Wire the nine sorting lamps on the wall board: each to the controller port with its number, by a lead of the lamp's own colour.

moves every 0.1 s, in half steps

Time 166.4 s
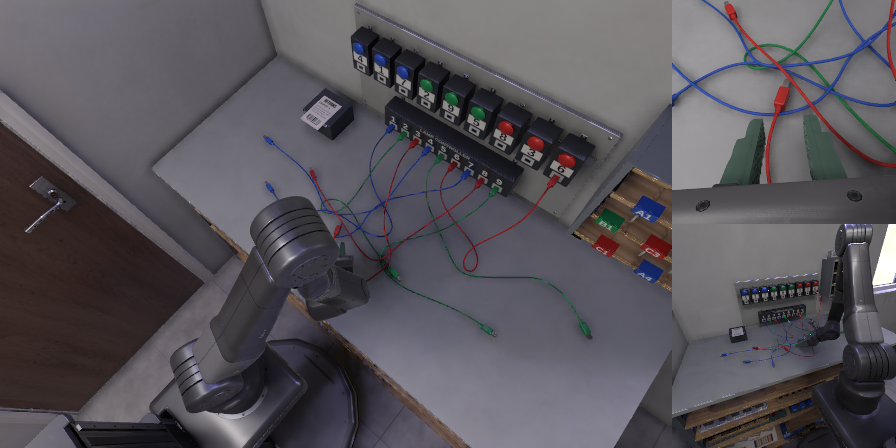C564 R464769361504558581600500495030e464640308

R498534569500526500500
R496540573500530500500
R499536558500530500500
R501532543500530500500
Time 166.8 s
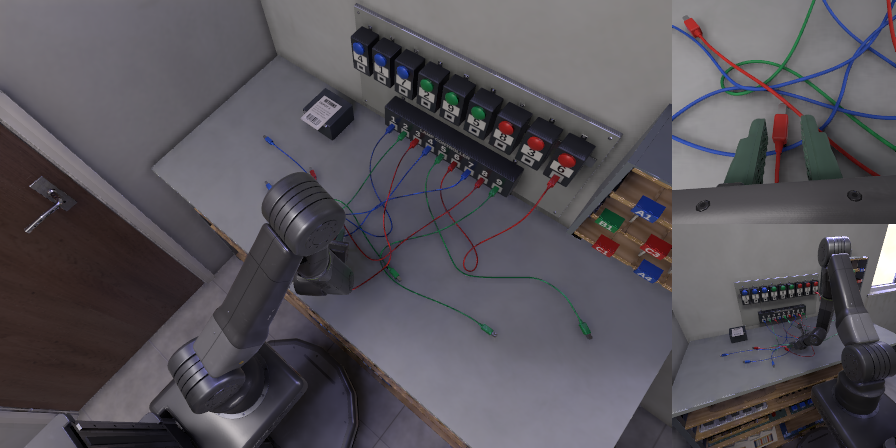C564 R464777376521559578596500473026e465648323

R500532530500528500500
R499530520501518499500
R499526511
R498518504
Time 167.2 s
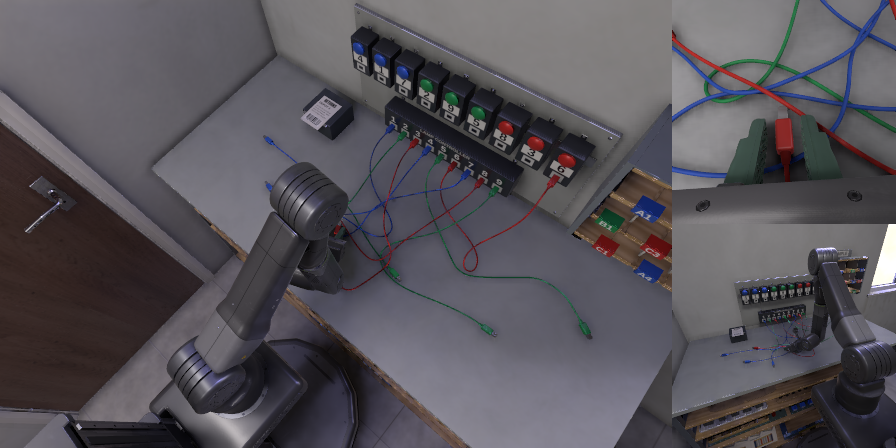C564 R464783380530559575593500463026e466657334

R499512501
hold
hold
R499498499500500500474
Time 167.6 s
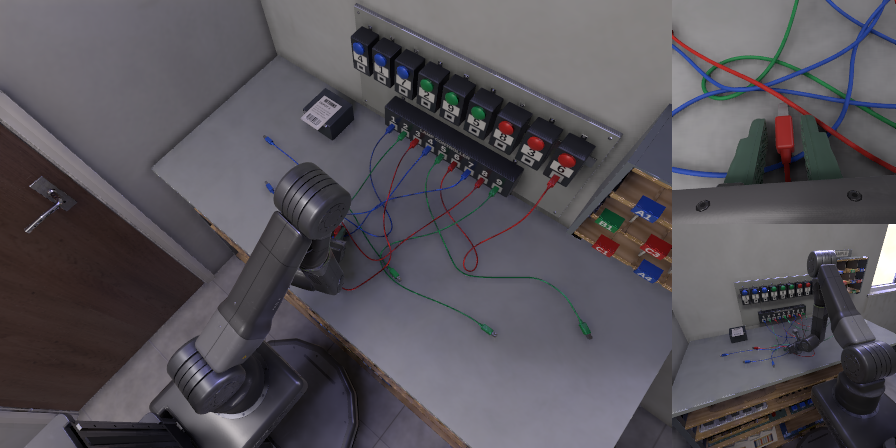C564 R464785380530559575593500463026e467659335

hold
hold
hold
hold
hold
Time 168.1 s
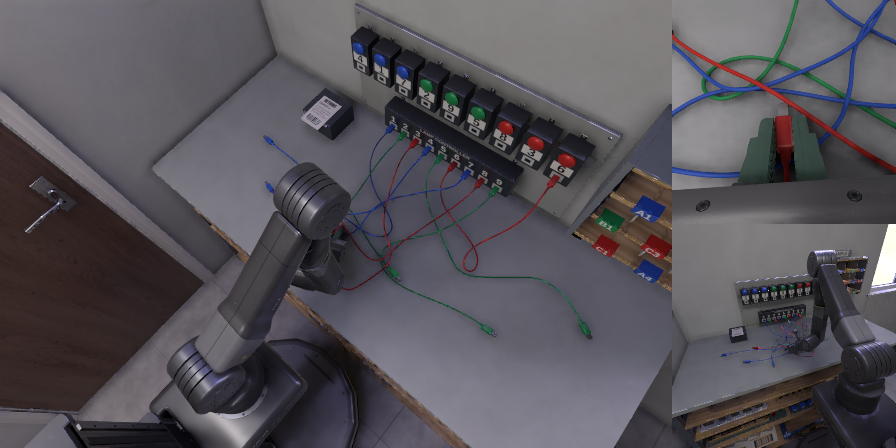C564 R464785380530559575593500463013e467659335

R495468486
R494436473499496499500
R515416472492488491500
R546412480482480484500
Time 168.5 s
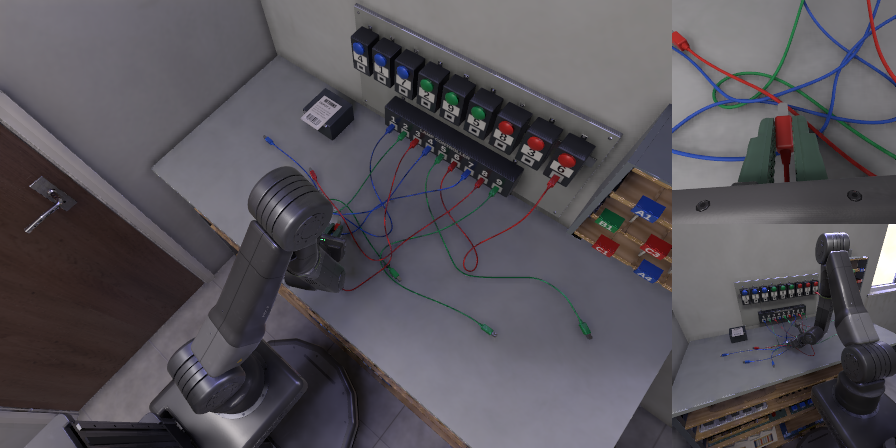C564 R466771376528560575595495469013e461646325

R576416482477482475500
R596424483476488468500
R605434485473494465500
R612440487473498465500
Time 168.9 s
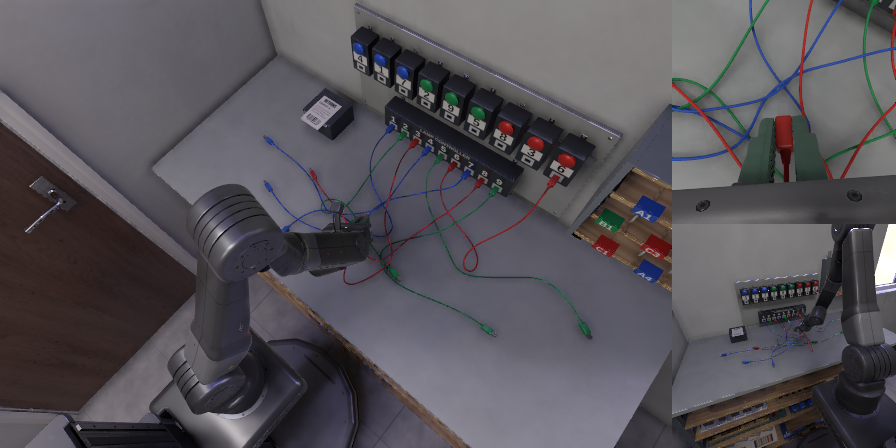C564 R487755372536566566593468481013e446629308

R617444489475502463500
R621446490474506462500
R621448493475508461500
R619450494476510462500
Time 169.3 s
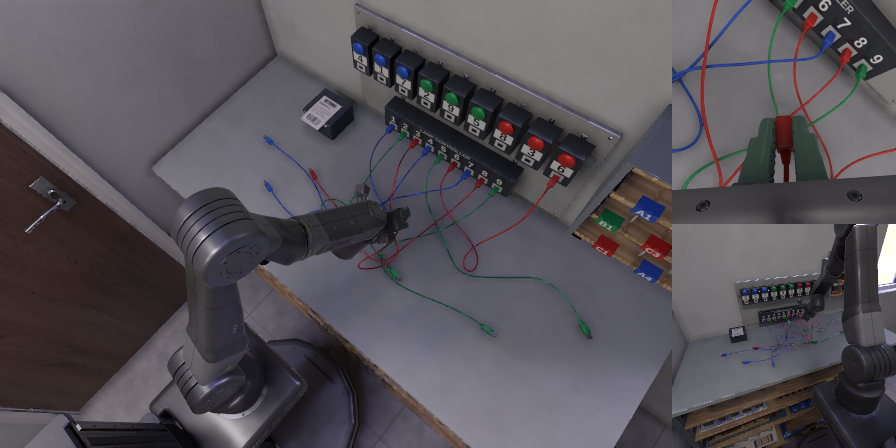C564 R513744370557564551579440487013e442626306

R622452495476514462500
R625452497476514459500
R623454504479514457500
R623454510482516454500
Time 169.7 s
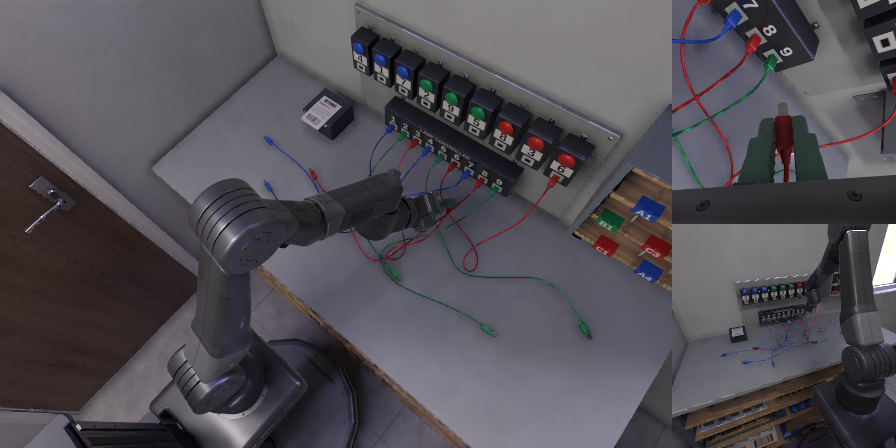C564 R541734369579550535556418491013e446630311

R622456516483516451500
R618458523483514448500
R606466531487512447500
R587472537491508449500
